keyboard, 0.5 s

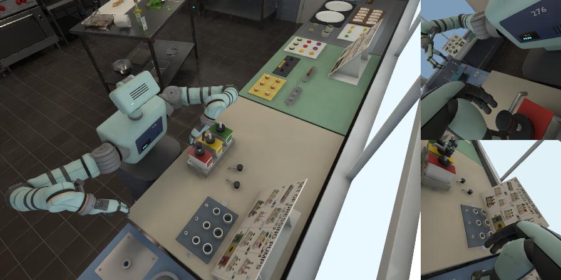R -376 768 318, 0 100 0, 100 0 5, 38, tips 13 14 105, 20 64 105, 5 64 105. L -108 813 666, -1 100 0, 79 1 61, 37, tips 13 -15 104, 20 -64 105, 5 -64 105. Base. Camera 1019, -5 77 64, 100 7 0

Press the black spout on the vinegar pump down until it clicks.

L> x11 thumb 0 -5 0 index 0 6 0 middle 0 6 1
